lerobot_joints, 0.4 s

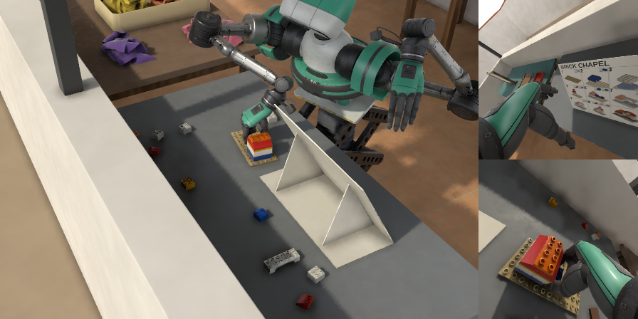R joints 125 22 -108 129 -112 98 -47, 425 -34 26, 0 -2 -100, 89 -45 1, 16, tips 15 23 124, 15 64 125, 6 45 62, -11 43 56, -22 42 51. L joints 53 93 20 116 88 -114 43, 389 423 337, 0 0 -100, -91 -42 0, 96, tips 15 12 123, 21 -106 124, 4 -106 125, -13 -107 122, -28 -104 102. Torso joints 110. Base. Camera 1584 971 1189, -57 -53 -63, -68 73 0
{"right_j1.pos": 125.3, "right_j2.pos": 22.4, "right_j3.pos": -107.9, "right_j4.pos": 129.3, "right_j5.pos": -111.7, "right_j6.pos": 97.7, "right_j7.pos": -47.1, "right_grip.pos": 17, "right_thumb_x.pos": 14.9, "right_thumb_y.pos": 23.4, "right_thumb_z.pos": 124.2, "right_index_x.pos": 15.0, "right_index_y.pos": 64.4, "right_index_z.pos": 125.2, "right_middle_x.pos": 6.4, "right_middle_y.pos": 44.6, "right_middle_z.pos": 62.4, "right_ring_x.pos": -10.5, "right_ring_y.pos": 42.5, "right_ring_z.pos": 56.1, "right_little_x.pos": -22.1, "right_little_y.pos": 42.1, "right_little_z.pos": 50.9, "left_j1.pos": 53.0, "left_j2.pos": 92.7, "left_j3.pos": 20.3, "left_j4.pos": 115.7, "left_j5.pos": 87.6, "left_j6.pos": -113.6, "left_j7.pos": 43.3, "left_grip.pos": 100, "left_thumb_x.pos": 15.1, "left_thumb_y.pos": 12.0, "left_thumb_z.pos": 123.1, "left_index_x.pos": 21.1, "left_index_y.pos": -105.7, "left_index_z.pos": 124.2, "left_middle_x.pos": 4.0, "left_middle_y.pos": -106.2, "left_middle_z.pos": 125.3, "left_ring_x.pos": -12.5, "left_ring_y.pos": -106.9, "left_ring_z.pos": 121.5, "left_little_x.pos": -28.1, "left_little_y.pos": -104.4, "left_little_z.pos": 102.2, "t1.pos": 109.8, "forward.pos": 0.0, "left.pos": 0.0, "turn_left.pos": 0.0}

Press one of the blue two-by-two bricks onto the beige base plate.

{"right_j1.pos": 125.5, "right_j2.pos": 22.5, "right_j3.pos": -107.7, "right_j4.pos": 129.6, "right_j5.pos": -111.4, "right_j6.pos": 98.0, "right_j7.pos": -47.0, "right_grip.pos": 22, "right_thumb_x.pos": 14.7, "right_thumb_y.pos": 20.3, "right_thumb_z.pos": 124.4, "right_index_x.pos": 14.8, "right_index_y.pos": 67.9, "right_index_z.pos": 124.9, "right_middle_x.pos": 6.4, "right_middle_y.pos": 44.1, "right_middle_z.pos": 63.2, "right_ring_x.pos": -10.3, "right_ring_y.pos": 42.4, "right_ring_z.pos": 56.1, "right_little_x.pos": -21.5, "right_little_y.pos": 41.7, "right_little_z.pos": 50.9, "left_j1.pos": 53.1, "left_j2.pos": 92.9, "left_j3.pos": 20.3, "left_j4.pos": 115.6, "left_j5.pos": 87.7, "left_j6.pos": -113.5, "left_j7.pos": 43.3, "left_grip.pos": 100, "left_thumb_x.pos": 15.0, "left_thumb_y.pos": 12.0, "left_thumb_z.pos": 123.1, "left_index_x.pos": 21.1, "left_index_y.pos": -105.6, "left_index_z.pos": 124.2, "left_middle_x.pos": 4.0, "left_middle_y.pos": -106.2, "left_middle_z.pos": 125.3, "left_ring_x.pos": -12.6, "left_ring_y.pos": -106.9, "left_ring_z.pos": 121.5, "left_little_x.pos": -28.1, "left_little_y.pos": -104.4, "left_little_z.pos": 102.2, "t1.pos": 109.7, "forward.pos": 0.0, "left.pos": -0.1, "turn_left.pos": 0.0}
